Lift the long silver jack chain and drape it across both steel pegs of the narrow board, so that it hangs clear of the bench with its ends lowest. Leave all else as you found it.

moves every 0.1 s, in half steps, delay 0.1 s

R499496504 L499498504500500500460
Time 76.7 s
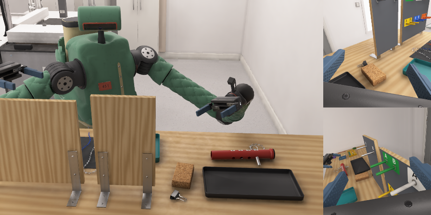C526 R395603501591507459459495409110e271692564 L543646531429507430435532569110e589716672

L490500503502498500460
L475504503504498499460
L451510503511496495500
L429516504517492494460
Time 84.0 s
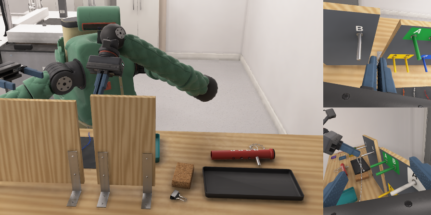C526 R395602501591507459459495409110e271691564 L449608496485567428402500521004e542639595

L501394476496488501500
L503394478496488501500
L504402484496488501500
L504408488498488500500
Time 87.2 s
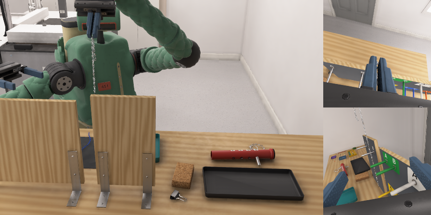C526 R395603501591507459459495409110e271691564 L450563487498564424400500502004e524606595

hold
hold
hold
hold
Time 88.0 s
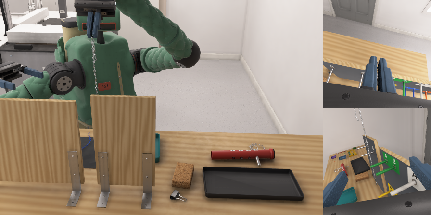C526 R395603501591507459459495409110e271691564 L450563487498564424400500502004e524606595

hold
hold
hold
hold
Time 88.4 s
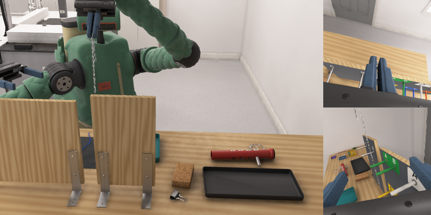C526 R395603501591507459459495409110e271691564 L450563487498564424400500502004e524606595

hold
hold
hold
hold
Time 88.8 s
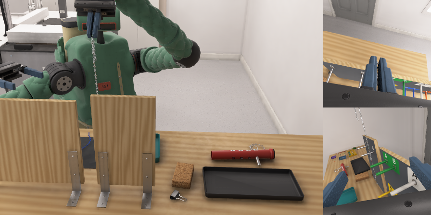C526 R395603501591507459459495409110e271691564 L450563487498564424400500502004e524606595

L510496501
L522494501
L542496500
L559500500
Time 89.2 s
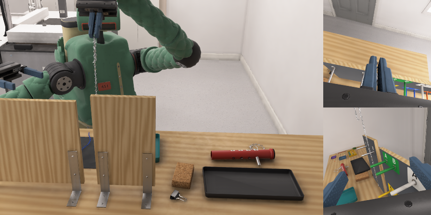C526 R395603501591507459459495409110e271691564 L453563487498564424400500503004e527607596

L575506500498500500500
L583512499
L585520500498500500500
L583528499e543546508
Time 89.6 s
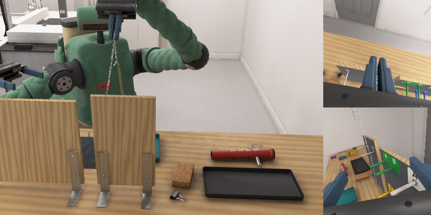C526 R395602502591507459459495409110e271691564 L470565486498564423400500502004e539612599

L581534499
L577542501498498502500
L572548502
L568554501498500500500
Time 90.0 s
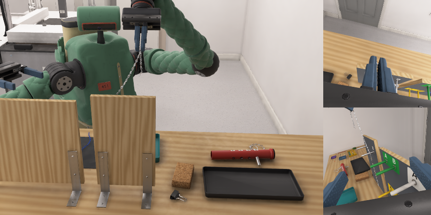C526 R395603501591507459459495409110e271691564 L487574485498562422400500502004e550623603

L564562501
L559568500
L548572501498500500500
L540576502e527574510
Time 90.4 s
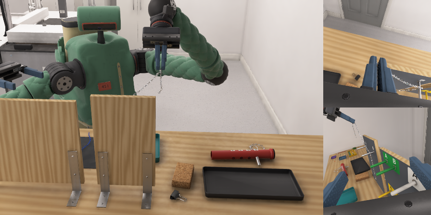C526 R395602502591507459459495409110e271691564 L501589484499562421400500502004e560635608

L534582503
L526582502498500500500
L520584503
L510586503
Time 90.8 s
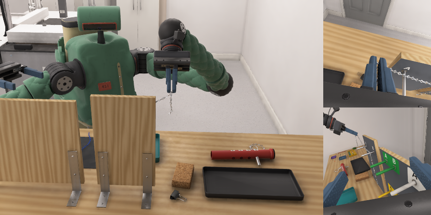C526 R395603501591507459459495409110e271691564 L508608484499561420400500502004e567650612

L495584503498500502500
L483580504
L469570506
L459560506
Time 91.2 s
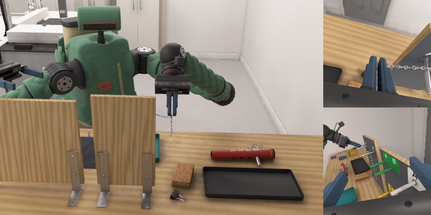C526 R395602502591507459459495409110e271691564 L506626484499560420400500502004e569662614

L455542506498500500500
L459528504
L469516504
L481506503
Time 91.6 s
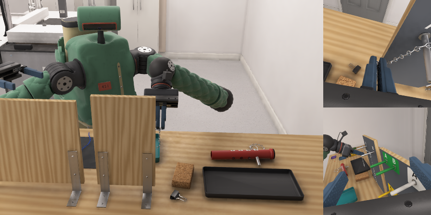C526 R395603501591507459459495409110e271691564 L496636485499559419400500502004e567667612

L491500505
hold
hold
hold
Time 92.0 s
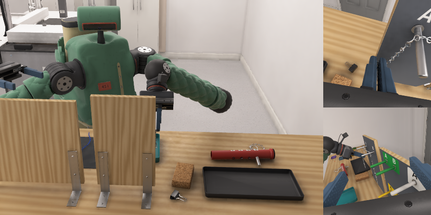C526 R395603502591507459459495409110e271691564 L495636485499559419400500502004e566667612

hold
hold
hold
hold
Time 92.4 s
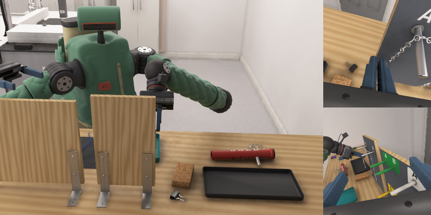C526 R395603501591507459459495409110e271691564 L495636485499559419400500502004e566667612

hold
hold
hold
hold
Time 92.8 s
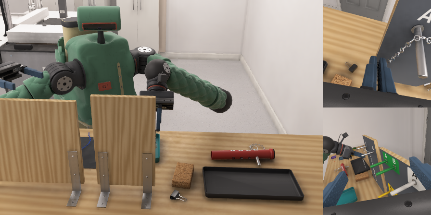C526 R395603501591507459459495409110e271691564 L495636485499559419400500502004e566667612

hold
hold
hold
hold
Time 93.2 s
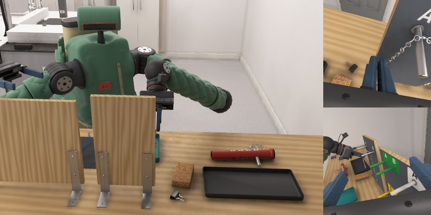C526 R395603501591507459459495409110e271691564 L495636485499559419400500502004e566667612

hold
hold
hold
hold
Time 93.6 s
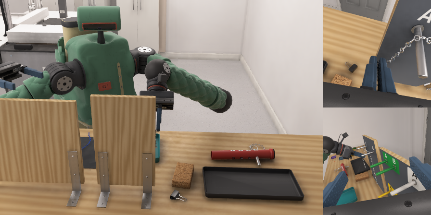C526 R395603501591507459459495409110e271691564 L495636485499559419400500502004e566667612

hold
hold
hold
hold
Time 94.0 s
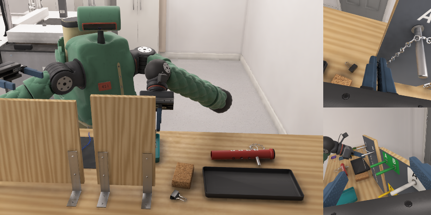C526 R395603502591507459459495409110e271691564 L495636485499559419400500502004e566667612

hold
hold
hold
hold
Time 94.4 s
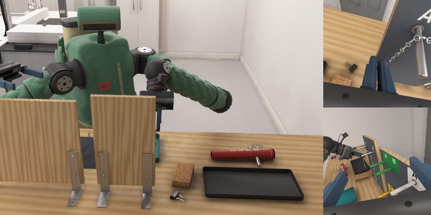C526 R395603502591507459459495409110e271691564 L495636485499559419400500502004e566667612

hold
hold
hold
hold
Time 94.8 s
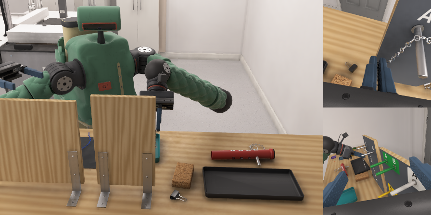C526 R395603502591507459459495409110e271691564 L495636485499559419400500502004e566667612

hold
hold
hold
hold
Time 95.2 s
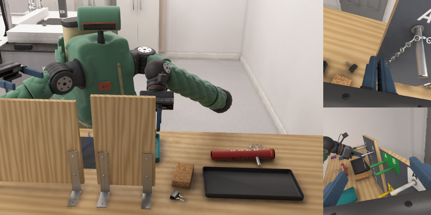C526 R395603502591507459459495409110e271691564 L495636485499559419400500502004e566667612

hold
hold
hold
hold
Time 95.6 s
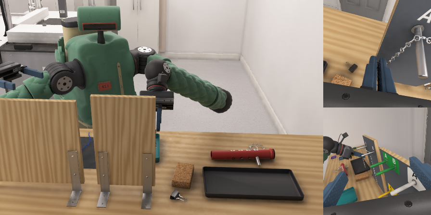C526 R395603502591507459459495409110e271691564 L495636485499559419400500502004e566667612

L499498504500500500526
hold
hold
L502496502
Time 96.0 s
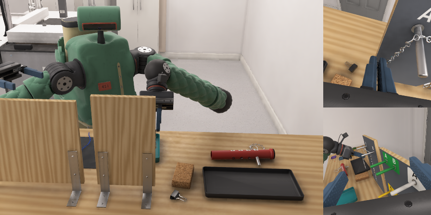C526 R395603501591507459459495409110e271691564 L495637485499559419400500502020e566667612

hold
hold
L500496514
L502496533502500500500
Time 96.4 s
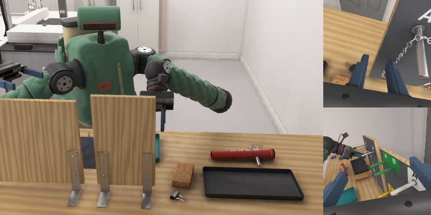C526 R395603501591507459459495409110e271691564 L495637485499559419400500502030e567667613

L504494559504500501500
L504492587506500499500
L506488604508500499540
L505482608510502499540e528502530
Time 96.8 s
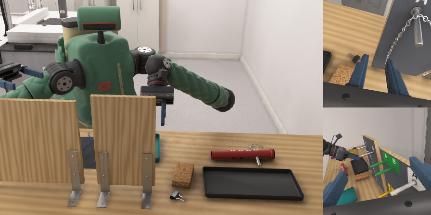C526 R395602502591507459459495409110e271691564 L495636499499562421400500502030e573667619

L505480594510500499540
L503482567508500501540
L500486540506500501534
hold
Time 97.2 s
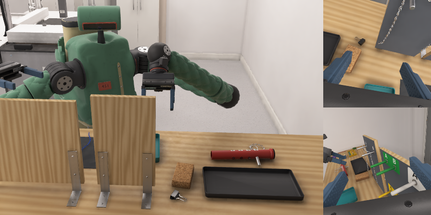C526 R395602502591507459459495409110e271691564 L496632517499566425400500502106e578666624

L501496506
hold
hold
hold
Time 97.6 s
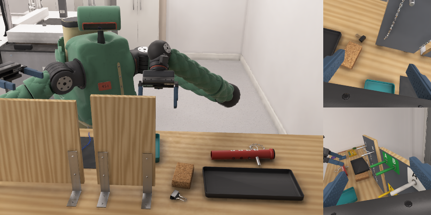C526 R395603501591507459459495409110e271691564 L496632518499567426400500502109e578666624

hold
hold
hold
hold
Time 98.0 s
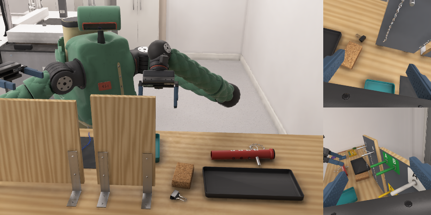C526 R395603502591507459459495409110e271691564 L496632518499567426400500502109e578666624

hold
hold
hold
hold
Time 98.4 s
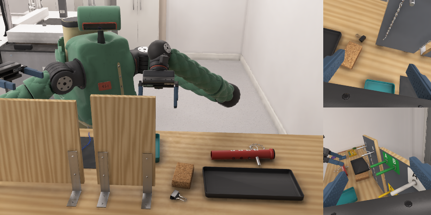C526 R395603502591507459459495409110e271691564 L496632518499567426400500502109e578666624

hold
hold
hold
hold
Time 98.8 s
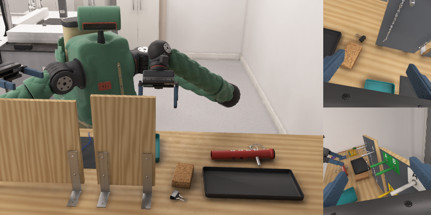C526 R395603502591507459459495409110e271691564 L496632518499567426400500502109e578666624

hold
hold
hold
hold
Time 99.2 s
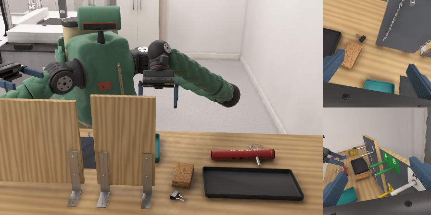C526 R395603502591507459459495409110e271691564 L496632518499567426400500502109e578666624

hold
hold
hold
hold
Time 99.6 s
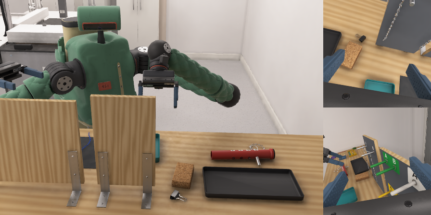C526 R395603502591507459459495409110e271691564 L496632518499567426400500502109e578666624

hold
hold
hold
hold
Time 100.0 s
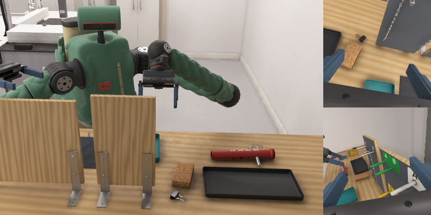C526 R395603502591507459459495409110e271691564 L496632518499567426400500502109e578666624

done
